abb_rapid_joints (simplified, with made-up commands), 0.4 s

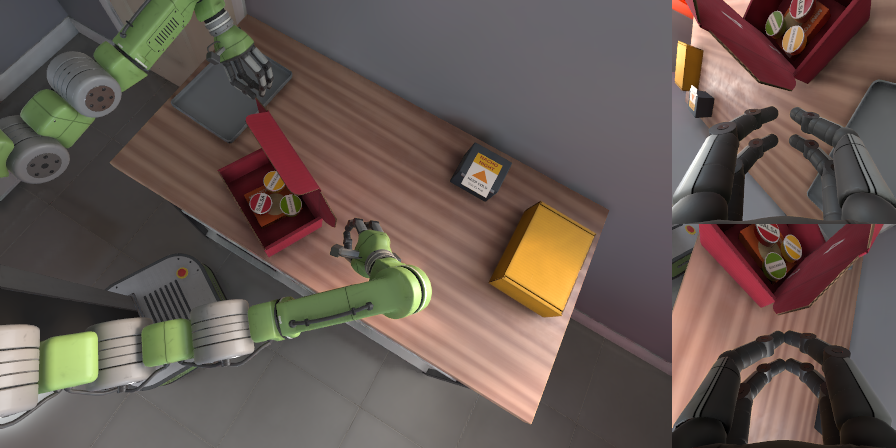R joints 19 41 42 26 95 -139 -2, 670 -232 177, 15 62 -77, 58 58 57, 0, tips 19 -6 146, 18 7 146, -18 8 146, -18 -5 146. L joints 18 31 62 13 88 -130 -7, 659 213 175, 18 -61 -77, -62 54 -57, 12, tips 18 14 147, 18 -14 147, -18 -14 147, -18 14 147. Torso joints 665. Base. Camera 470 -377 947, 21 23 -95, 86 -51 7
T_ROB_R: MoveAbsJ [19.0,41.3,42.4,26.3,95.5,-139.5,-2.0], v10, fine, tool0;
T_ROB_R: g_MoveTo 0.0;
T_ROB_R: Set_thumb [18.6,-5.9,146.1];
T_ROB_R: Set_index [18.4,7.2,146.3];
T_ROB_R: Set_middle [-18.4,7.7,145.9];
T_ROB_R: Set_ring [-18.4,-5.4,145.7];
T_ROB_L: MoveAbsJ [17.7,31.5,62.3,13.4,88.4,-130.4,-6.7], v10, fine, tool0;
T_ROB_L: g_MoveTo 12.4;
T_ROB_L: Set_thumb [18.1,14.0,146.8];
T_ROB_L: Set_index [18.4,-14.5,146.5];
T_ROB_L: Set_middle [-18.4,-14.2,146.6];
T_ROB_L: Set_ring [-18.4,14.4,146.9];
Set_torso [665.3];
Set_base [0.0,0.0,0.0];

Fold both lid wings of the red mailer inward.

T_ROB_R: MoveAbsJ [17.8,38.5,45.7,27.1,95.3,-139.2,-0.1], v40, fine, tool0;
T_ROB_R: Set_thumb [18.6,-3.5,145.2];
T_ROB_R: Set_index [18.4,4.1,144.4];
T_ROB_R: Set_middle [-18.4,4.5,144.8];
T_ROB_R: Set_ring [-18.4,-1.4,144.1];
T_ROB_L: MoveAbsJ [16.4,29.2,64.3,15.0,88.6,-130.6,-4.7], v40, fine, tool0;
T_ROB_L: g_MoveTo 2.0;
T_ROB_L: Set_thumb [18.1,8.0,146.8];
T_ROB_L: Set_index [18.4,-10.0,146.5];
T_ROB_L: Set_middle [-18.4,-9.2,146.6];
T_ROB_L: Set_ring [-18.4,8.9,146.9];
Set_torso [663.0];
Set_base [-0.1,0.0,0.0];
